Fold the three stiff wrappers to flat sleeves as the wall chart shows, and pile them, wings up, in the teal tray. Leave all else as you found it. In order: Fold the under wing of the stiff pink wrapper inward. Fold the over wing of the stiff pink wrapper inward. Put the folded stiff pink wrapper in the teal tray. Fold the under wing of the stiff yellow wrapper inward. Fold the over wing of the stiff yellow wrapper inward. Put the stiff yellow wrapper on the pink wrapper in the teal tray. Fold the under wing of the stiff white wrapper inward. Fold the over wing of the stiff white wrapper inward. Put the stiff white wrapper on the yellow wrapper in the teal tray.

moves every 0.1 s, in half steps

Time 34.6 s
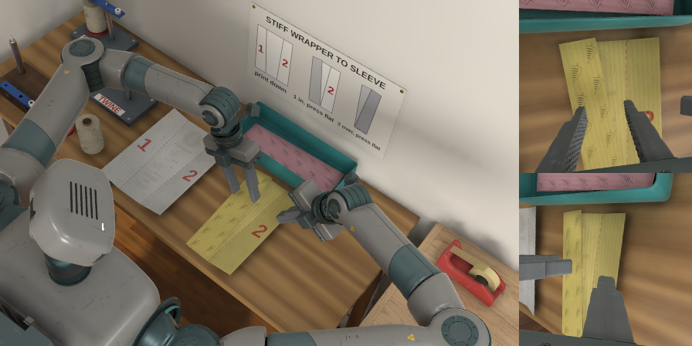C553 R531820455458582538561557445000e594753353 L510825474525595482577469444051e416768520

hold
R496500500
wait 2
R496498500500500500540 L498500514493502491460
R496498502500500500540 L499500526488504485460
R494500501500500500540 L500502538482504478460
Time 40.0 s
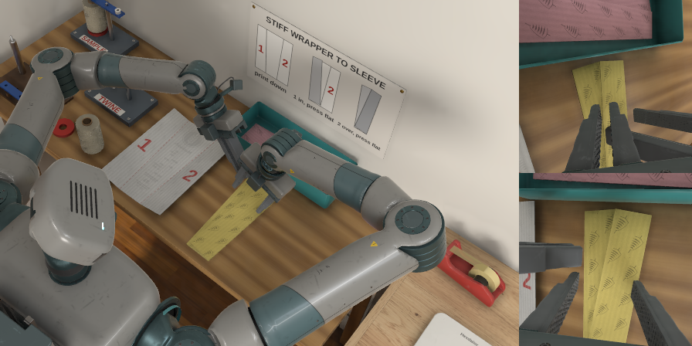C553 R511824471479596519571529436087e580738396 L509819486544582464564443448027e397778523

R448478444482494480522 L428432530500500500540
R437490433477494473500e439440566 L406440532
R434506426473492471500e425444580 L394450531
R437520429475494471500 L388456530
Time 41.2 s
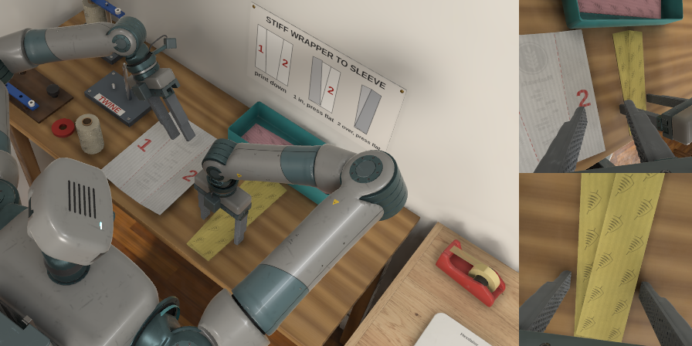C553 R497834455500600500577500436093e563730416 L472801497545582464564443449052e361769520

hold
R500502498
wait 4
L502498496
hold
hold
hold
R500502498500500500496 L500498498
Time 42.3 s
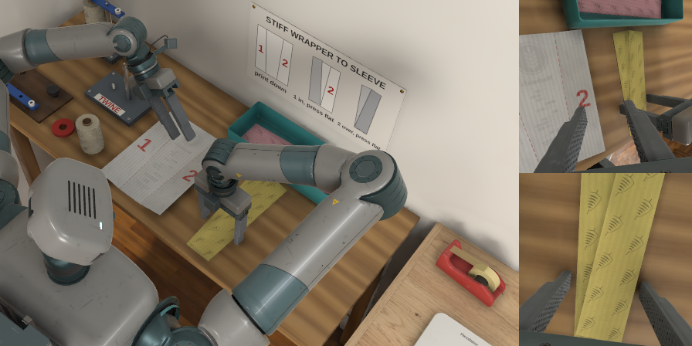C553 R497834455500600500577500436093e563730416 L472801497544582464564443449052e361769520

hold
hold
R500504498500500500496
hold
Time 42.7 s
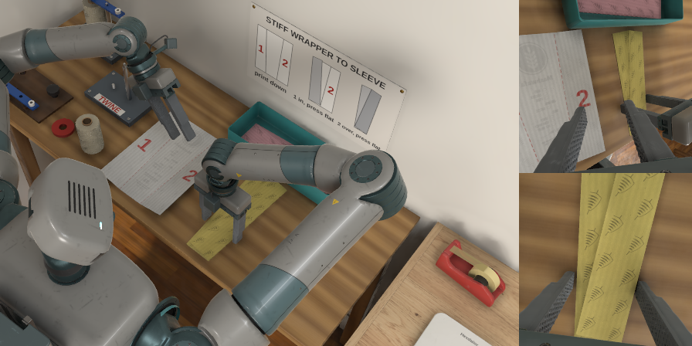C553 R497834455500600500577500436085e563730416 L472801497544582464564443448052e361769520

R500502498500500500496
hold
R500502498500500500496
hold
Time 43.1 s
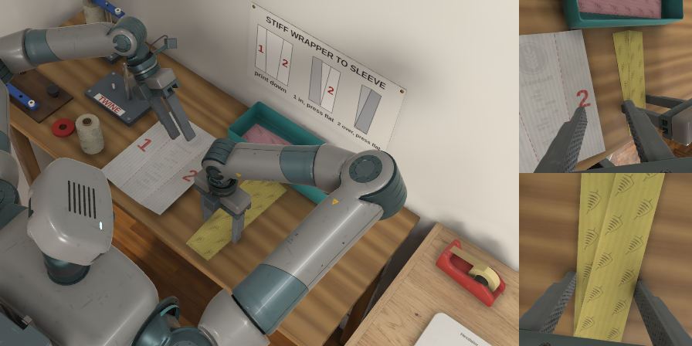C553 R496834455500600500577500436080e563730416 L472801497544582464564443449052e361769520

hold
hold
R500502496500500500496
R500500496
R500488496
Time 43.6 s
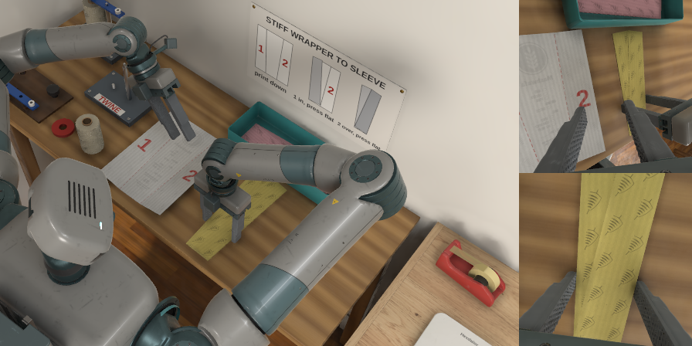C553 R496834455500600500577500436079e563730416 L472801497544582464564443449052e361769520

R499470494
R497430494e498456478
R495394491e496434465
R496372496500504500500e495426457
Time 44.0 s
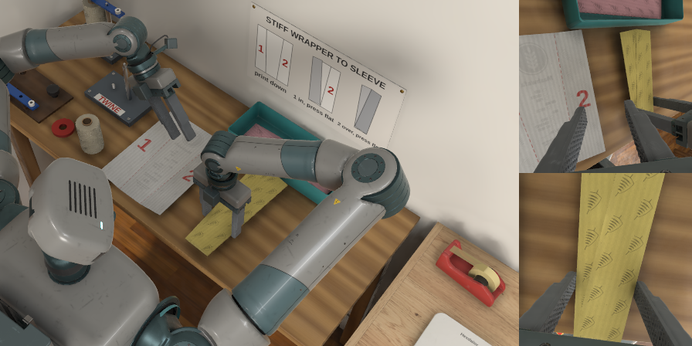C553 R496824455500600500577500436079e563724413 L472801497544582464564443449052e361769520

R502374504500512500500e494434459
R513408526500524500500e493456475
R525446547500536502500e491478493
R534480560500544500500
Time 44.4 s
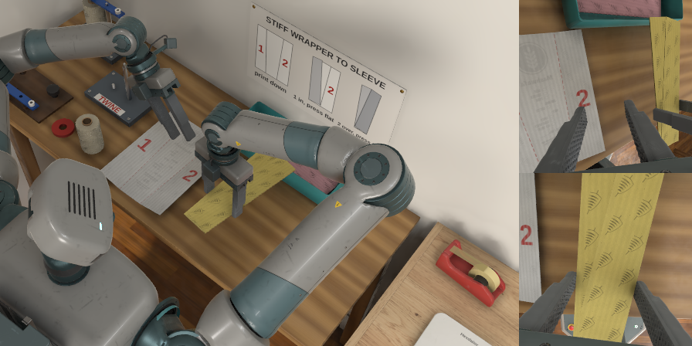C553 R498807458500600500569500428079e561715408 L472801497544582464564443448052e361769520

R535494566500548500500
R535500564502548500500
R535502564502548500500
R537500564502548498500
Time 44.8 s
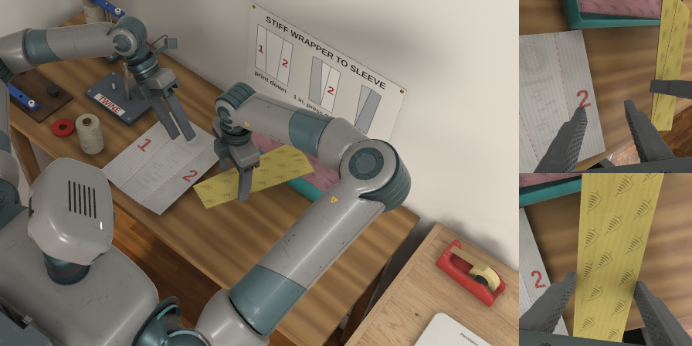C553 R503807470499600500546500411080e560716410 L472801497544582464564443449052e361769520

R537500564502548498500e483506524
R537502566502548498500e481506526
R535502566502548500500e481508526
R535502564502548500500
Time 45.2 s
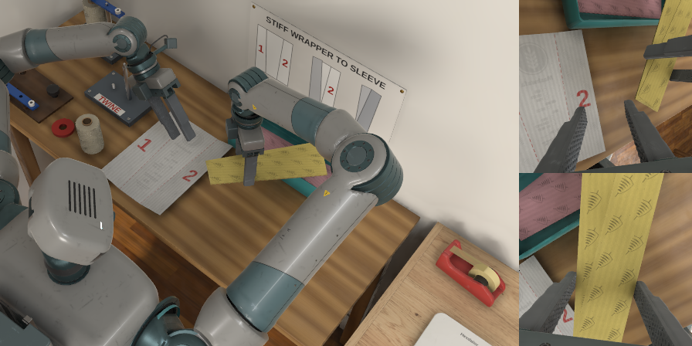C553 R510807482500600500518500402080e557716414 L472801497544582464564443449052e361769520

R535500564502548500500
R537500564502548498500
R537500564502548498500
R535500566502548498500
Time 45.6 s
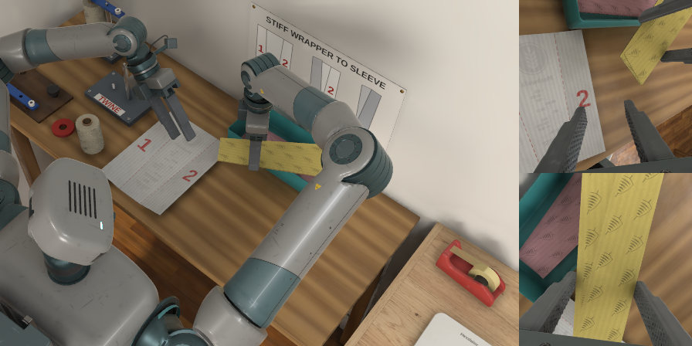C553 R516807493500600500489500401080e553719419 L472801497544582464564443449052e361769520

R535500564502548500500
R535500564502546500500
R537500564502546498500
R537500566502548498500e461524544
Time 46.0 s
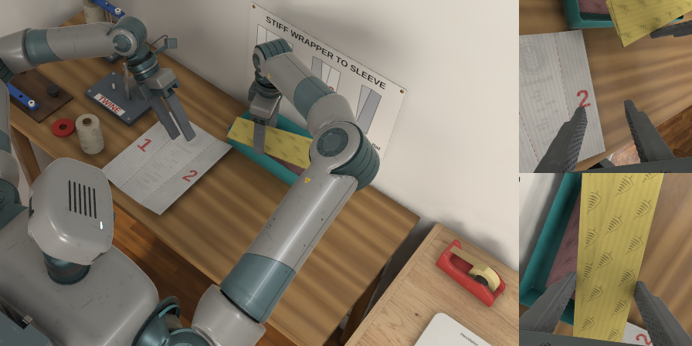C553 R522808505500600500462500408080e549723425 L472801497544582464564443449052e361769520

R535500564502546498500
R530500554502540498500
R522500541502530498500
R514500522502518500500
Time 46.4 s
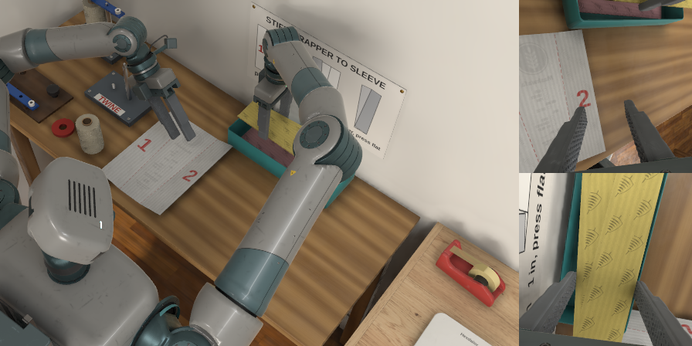C553 R527808515501600501440501420080e543726432 L472801497544582464564443449052e361769520

hold
hold
hold
hold
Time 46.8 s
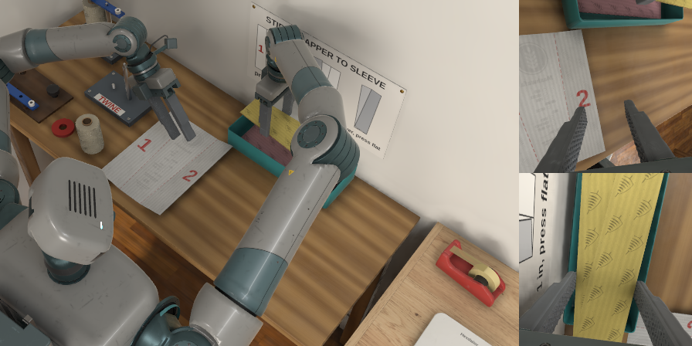C553 R528808517500600501437501422080e542727432 L472801497544582464564443448052e361769520

R500528498500500498500
R500558496
R501592494
R502600496
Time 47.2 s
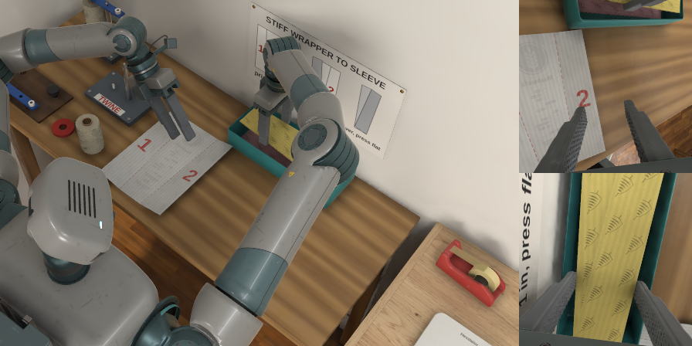C553 R528819517501600501438502422080e543731434 L472801497544582464564443449052e361769520

R502588496
R500566496
R498542496
R500524498
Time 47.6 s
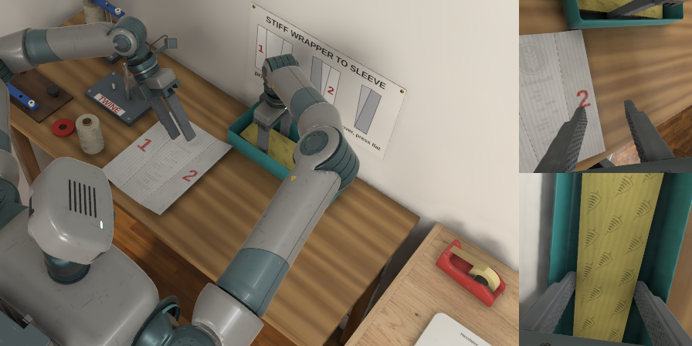C553 R528830517501600501438502422080e544738435 L472801497544582464564443449052e361769520

R500512498
hold
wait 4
R500496496
hold
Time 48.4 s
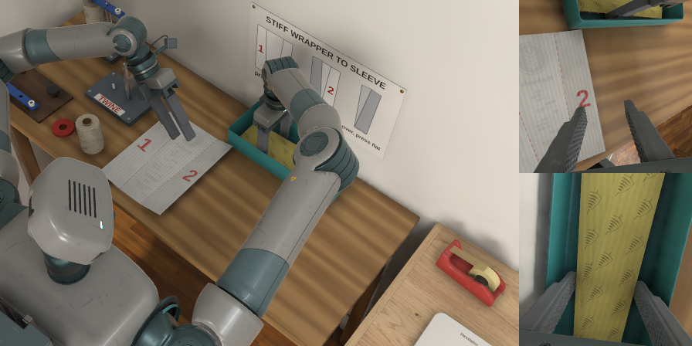C553 R528831517501600501438502422079e544739435 L472801497544582464564443449052e361769520

hold
hold
R500496496500500500510 L494500503
R500494496500500500505 L487504509
R500486496 L480506514500498500500
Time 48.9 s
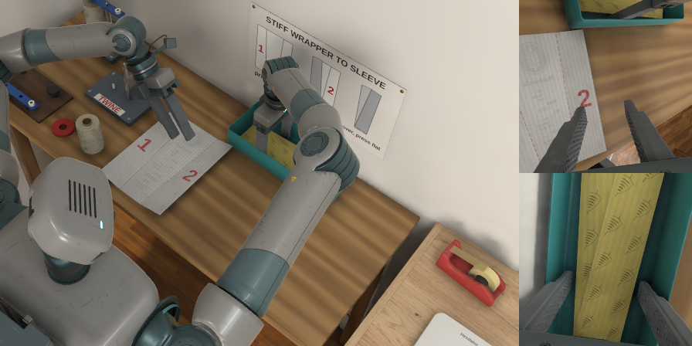C553 R528831516501600501438502422089e544739435 L472802498544582464564443449052e360769520

R500476498e492490501 L478506516
R500452498e490478499 L478506516
R500428498e489464493 L478506516500498500500
R500402498 L478506516
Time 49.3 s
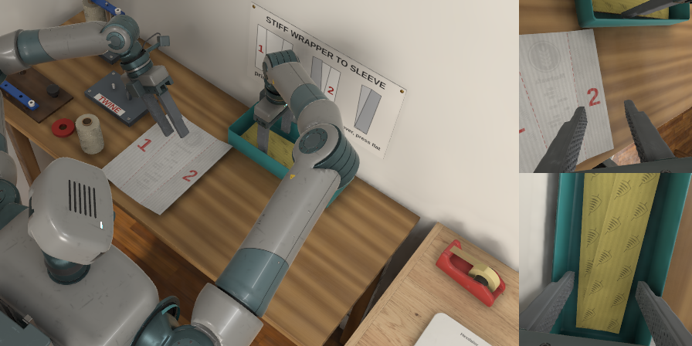C553 R528824517501600501438502422084e544735434 L468803501545582464564442449052e356770518

R498388496 L478506516
R490386497504492500500 L480506514500498500500
R483400494508484501500 L480506516
R468432495512472501500 L480506516
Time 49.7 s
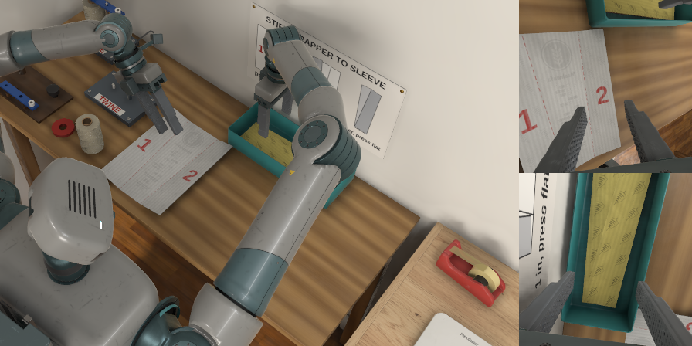C553 R527806516501600503441503420084e543725431 L464804504545582464565442450052e352770517

R460464494514464502500 L480506516502498500500
R452488495518458502500 L480508516
R450498495518456502500 L480508516
R451502493520456502500 L478506516500498500500
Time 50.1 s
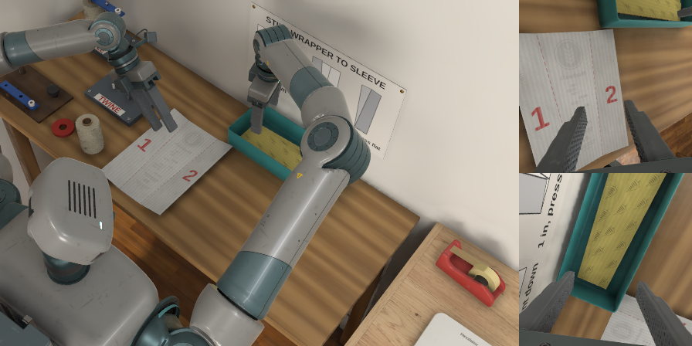C553 R519802516498599513460511409084e546721427 L460806507546582465565443450052e349771516

R449504492518456502500e522502484 L478504514500498500500
R449504492518456504500e522504484 L478504516
R449502492518456504500 L480506516500498500500
R449502492518456504500 L480508516500498500500
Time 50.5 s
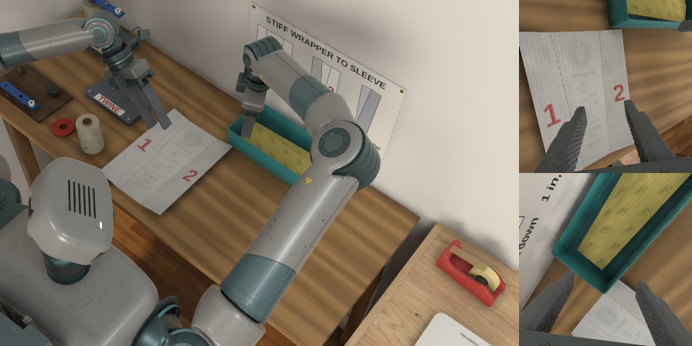C553 R510803515492597522485521403084e550721423 L457807510546582466566442451052e345771514

R449504492520456502500 L480508516
R449504492520456502500 L480506516500498500500
R449504492520456502500 L478504516
R449502492518456504500 L478506516502498500500
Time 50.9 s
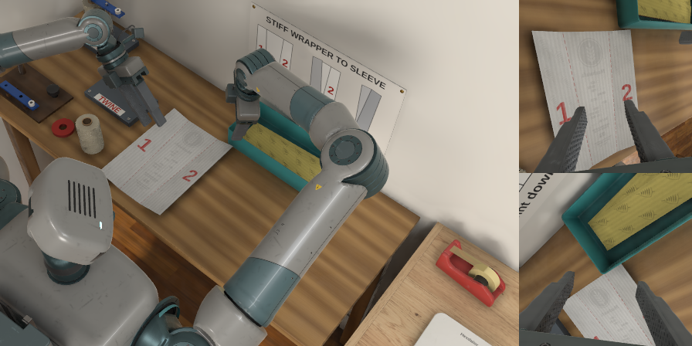C553 R502804514484594530510532406084e554723421 L453809514547581466566442452052e342772513

R447502490518456504500 L478506516502498500500
R447502490518456504500 L478506516
R447502490518456502500 L480506516500498500500
R447502490518456502500 L480506514500498500500
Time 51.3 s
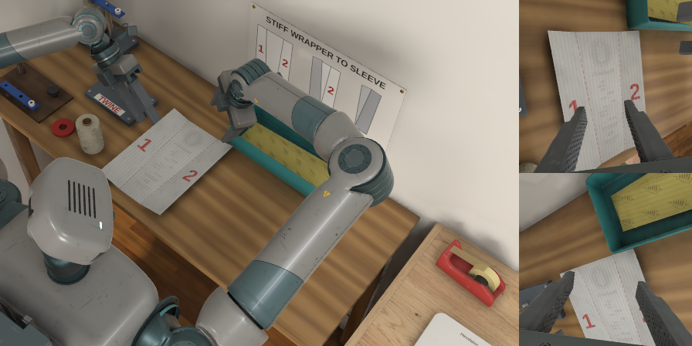C553 R492804513474590535534542416084e558728420 L449810517547582467566442453052e339772511

R447504490520456502500e512534503 L480506516
R447504490520456504500 L478506516500498502500e488492495
R449504488520456502500 L478506516e488492495
R447510488518456502500 L480506516500498500500e490494495
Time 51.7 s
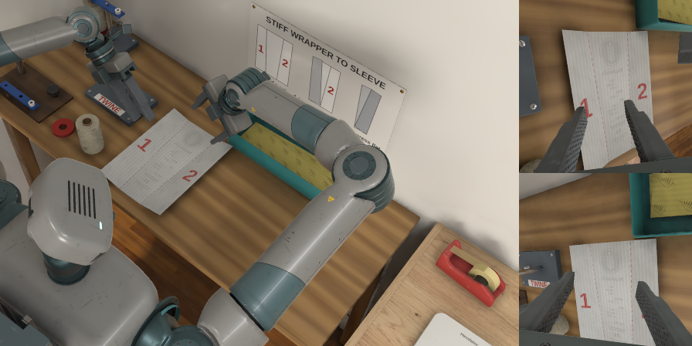C553 R483805512463586536553551433084e560734421 L445812520547582467567442454052e336771510

R451518489518458502500 L480506514e492504495
R463536492514468503500 L482504514500498500500
R477544493508482503500 L487504511
R491538493
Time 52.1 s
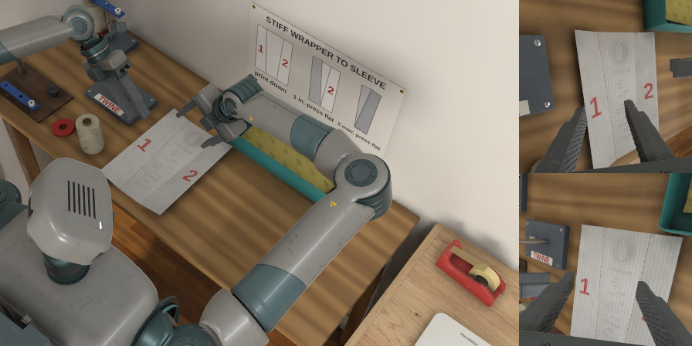C553 R476811510455582535565557449084e561742423 L442813523548582467568442454052e334772509

hold
L498498498
hold
hold
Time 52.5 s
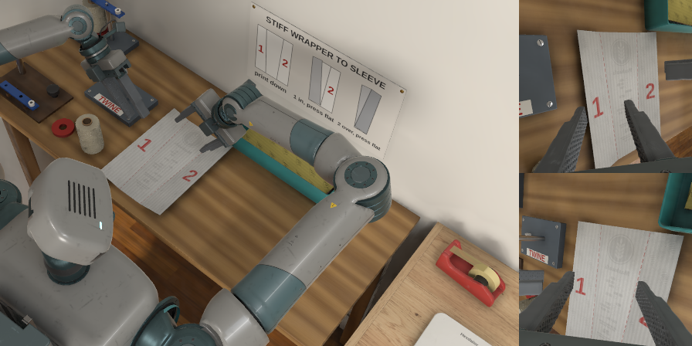C553 R476813510455582535565557450084e561744423 L442813523548582467568442454052e334772508

R502520498500500500460 L503510494
R502542498500498500460 L505524494502500500500
R502566498500498500460 L507536493
R500572498502500500460 L509542491
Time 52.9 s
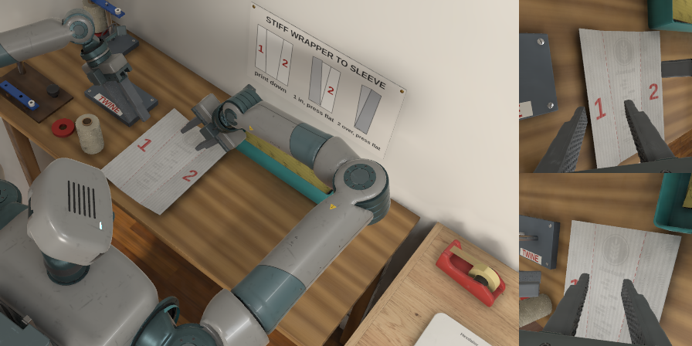C553 R476819510455582534565557450043e562748424 L442817523547582468568443454052e334773508

R500570498502500500460 L518546486
R500560496500500500488e495534512 L524550480
R500548498500500500500 L526546479
R500538496 L524538480
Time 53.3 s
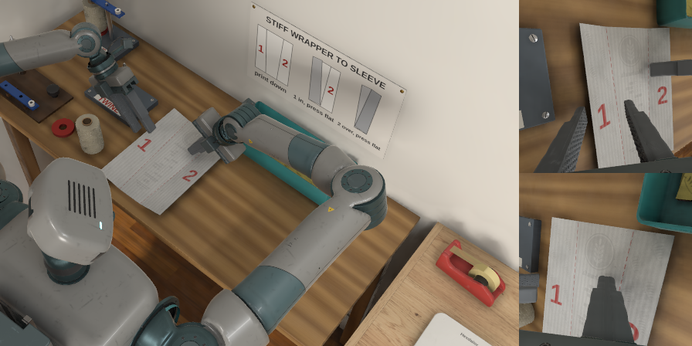C553 R476830510454582535565557450000e561754425 L446825520547582468568443454052e336776509

R500524496 L520522484
R500510496 L518506484
L518482486
L522464484
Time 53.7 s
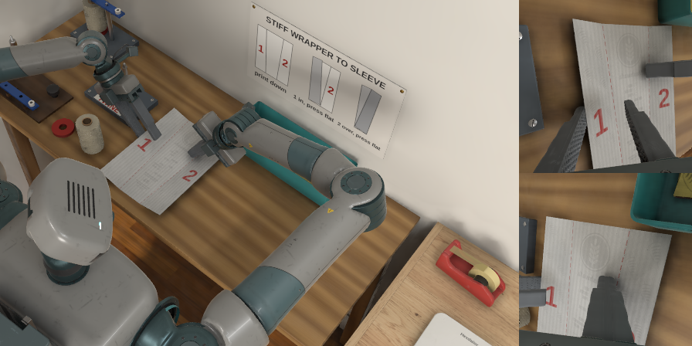C553 R476832510454582535565558451000e562755425 L449828518547582468568443454052e338777510

L533452477505500507500
L541452470511500513500
L550462463516500522500
L555476460517500526500e590476540
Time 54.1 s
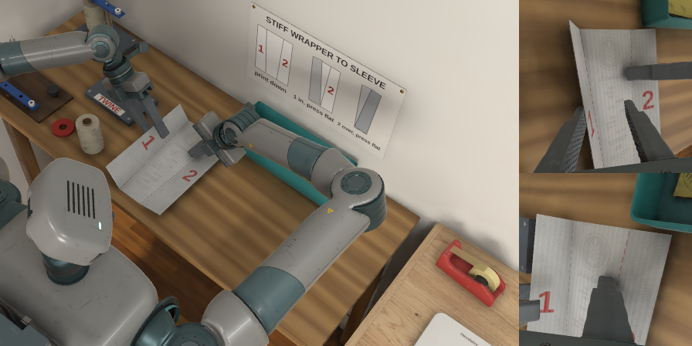C553 R476832510454581535565558451000e562755425 L455820514542587472571450451052e345774514

L552500461519500528500e602476539
L546520469519500528500
L528538481516500520500
L513544491
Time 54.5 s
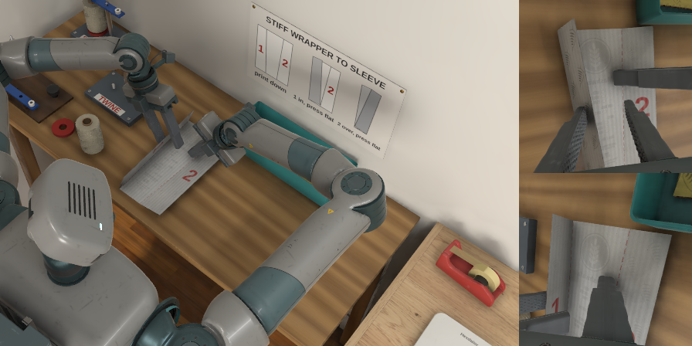C553 R476832510454581535565558451000e562755425 L463822508527595482578468447052e361771520

L502546496
L500544498500500500500
L500546498
L500548498
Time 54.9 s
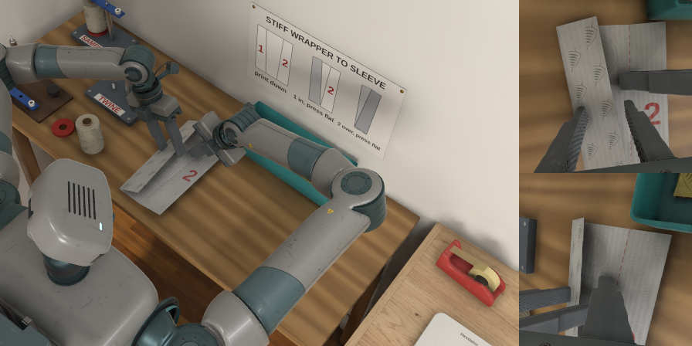C553 R476832510454581535565558451000e562755425 L464830508526595483579469446051e362775520

L500536498
R500508496
R500496496
R500478496
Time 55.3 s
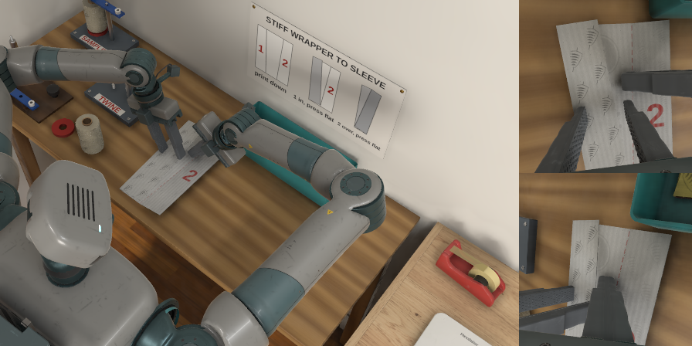C553 R476832510454581536565558451000e561755425 L464831508525596484579471446050e363775520

R501450490
R504426480500502500500
R509434455500504500500
R516458429500506500500e536448450 L500526498
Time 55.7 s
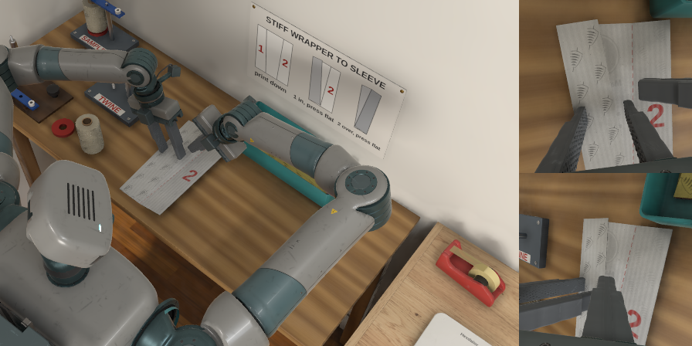C553 R477823507455582536565558450000e563749422 L464831508524596484579471446050e363775520

R520480412498506500500 L500510498
R522490406498506500500 L500490498
R517492417 L500470498
R513494433500504500500 L498456498
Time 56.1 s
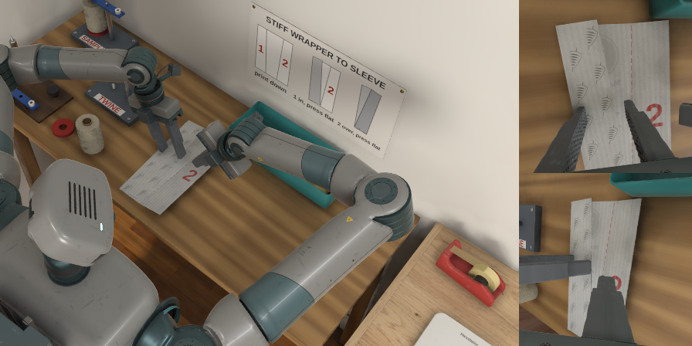C553 R480820492456582537563557447000e570742412 L464830508524596483579470446052e363775520

R507492458 L498458496
R502496478
hold
hold
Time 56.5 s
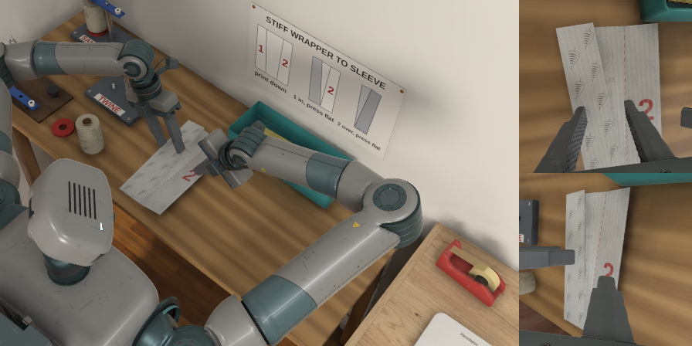C553 R481819487457582538562557447000e573741409 L463825508526595483579469446052e362773520

hold
L500498498
hold
R498500498
hold
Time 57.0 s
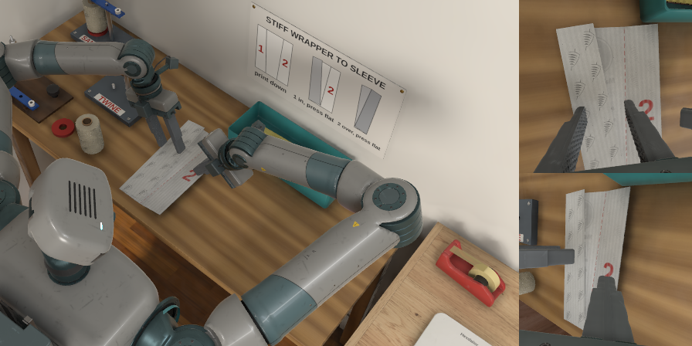C553 R481820487457582538562557447000e573741409 L463825508526595483579469446052e362772520

hold
hold
R500500498500500500540 L497498506495502493460
R500500498500500500540 L494500515488502485460
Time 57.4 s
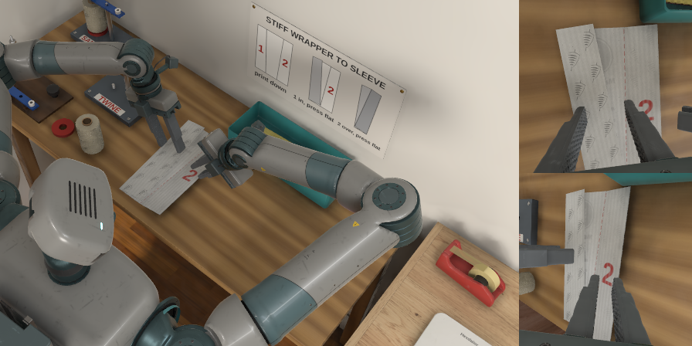C553 R481820487457582538562557447033e572741409 L463825509527594482578467446038e362773520

R498502498500500500535 L491502523482504478460
L491502527481506474477
R498502500 L491502529479508472500
R498504500 L491504529481506474500
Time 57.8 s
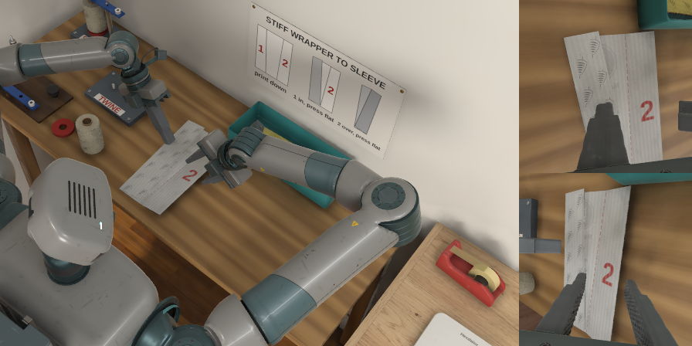C553 R481820488457582538562557447053e572741409 L462826514540586469569449449000e353777517

R489520509 L492518521486504480500
R478538516e482524532 L497532510e487516493
R476546520e478526538 L500542500
R478538518 L500538498
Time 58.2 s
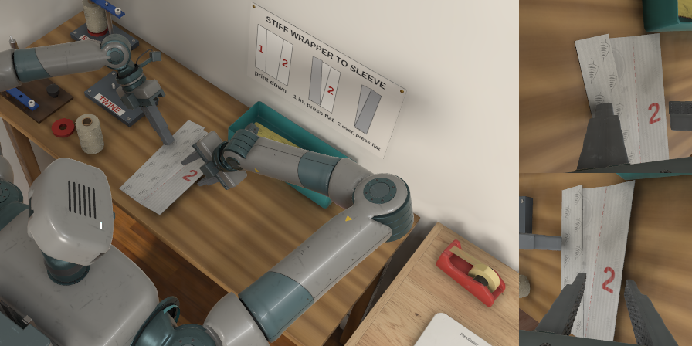C553 R478826491457582537562557447053e570744414 L461831516546582465565442450000e349780515

R483522512 L500524496
R485504510
R485484512 L498510498
R482464516498500500500
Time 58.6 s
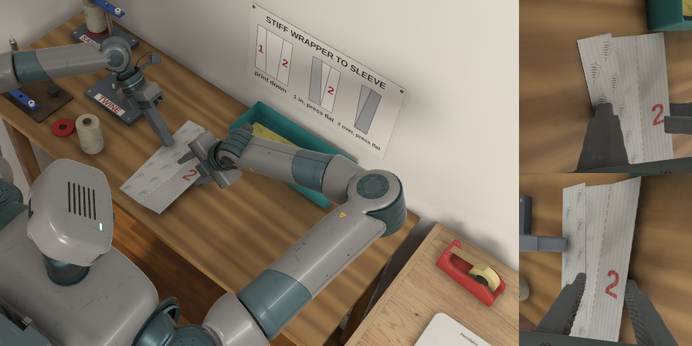C553 R475827493457582537562557446053e567745417 L461832516546582465565442450000e349781515

R471452523494500495500
R462450532489500489500
R453460541484500482500
R447476545480500478500
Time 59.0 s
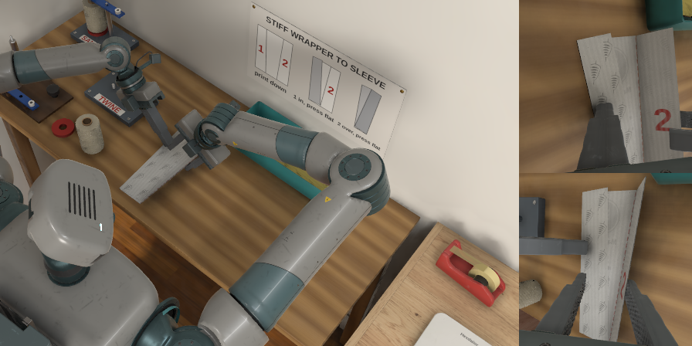C553 R469820498463588531566548443053e559739424 L461832516546581465564442450000e349781515

R451500541477500473500
R458522534479500474500
R474538519484500480500e422502554
R489548507
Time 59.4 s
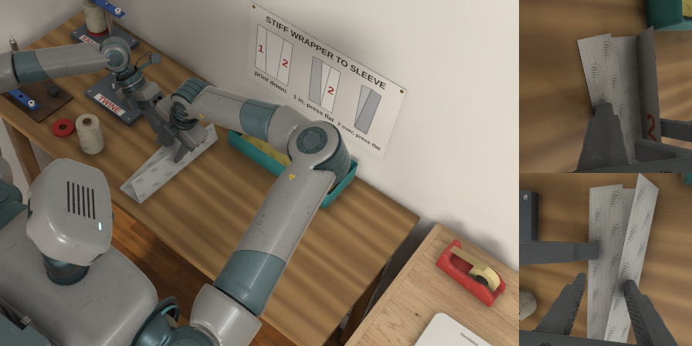C553 R462823504476595520572531438053e541736436 L461832516547581465564442450000e349781515

R500546500
R502544498
R502544498
R500546498
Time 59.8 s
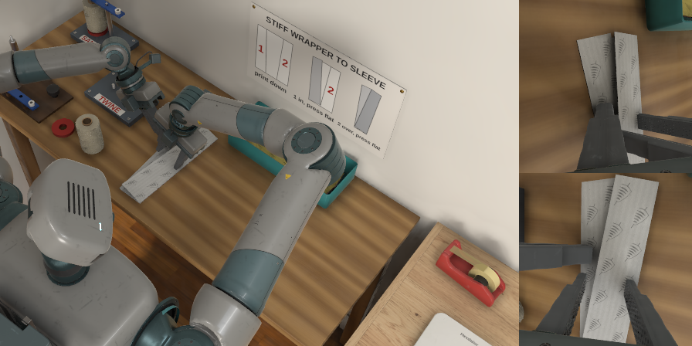C553 R462830504476595520572531438052e539739438 L461832516546581465564442450000e349781515

R502538496
L498508496
L498496496
L498482498
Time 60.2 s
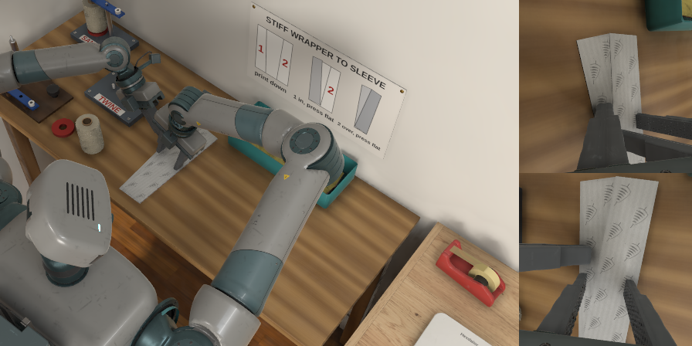C553 R462831504477595520572530438051e539740439 L461832516546582465565442450000e349781515

L498472498
L502466498
L502468498
R502528498 L502468498
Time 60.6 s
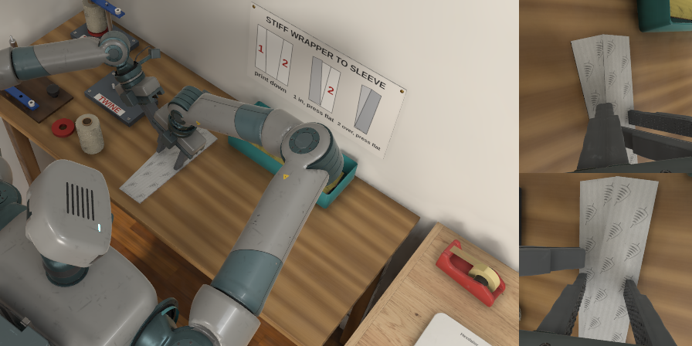C553 R462831504478596519572530438051e539740439 L461827516546582465565443450000e349779515

R502512498 L500468500
R502492498 L500470498
R502472496 L502476498
R502456496 L502480498
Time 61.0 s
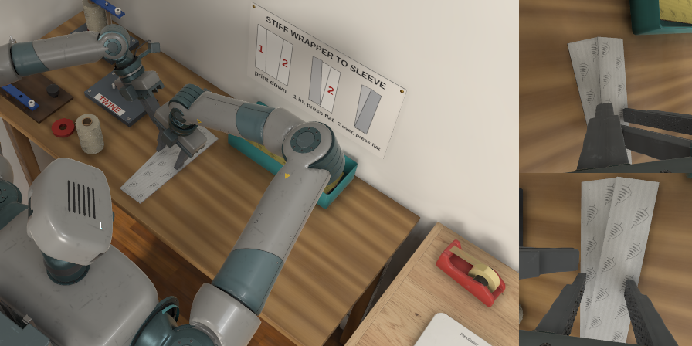C553 R462829504477595519572530438053e539739438 L461822516546582465565443450000e349778515

R500458496 L500486496
hold
hold
hold
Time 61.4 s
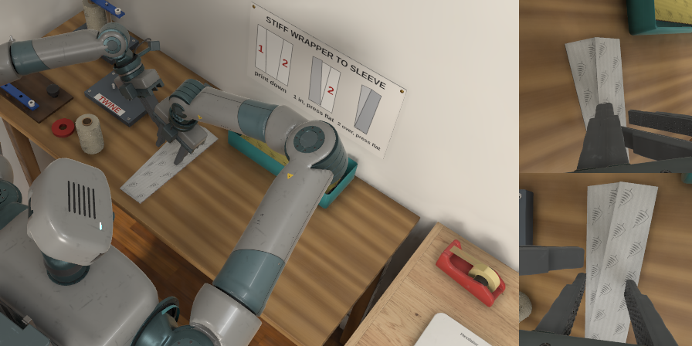C553 R462825504477595520572531438053e540736437 L461821516546582465565443450000e349777516

hold
R491488487495500493540e477482508 L481470508500500500540
R482478476489498487540 L458444520500500500540
R470478465482496478529 L426430530500500500540
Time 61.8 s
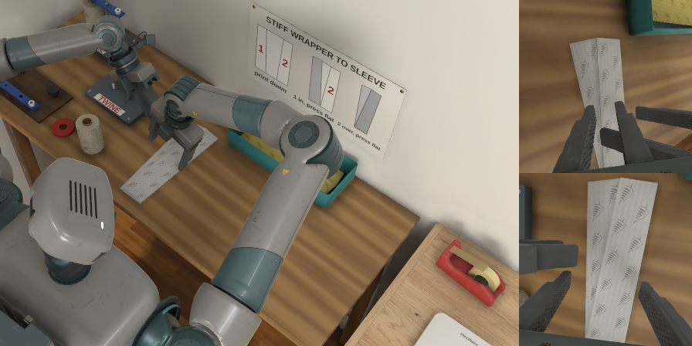C553 R460823502481597516574525437093e537734438 L457816518545582465565443450039e347775515

R464488458479494474500 L406440528500500500540
R463504454477494471500 L394450529500500500540
R465520454477494471500 L391456526500500500522
R476538465484496480500 L391458526
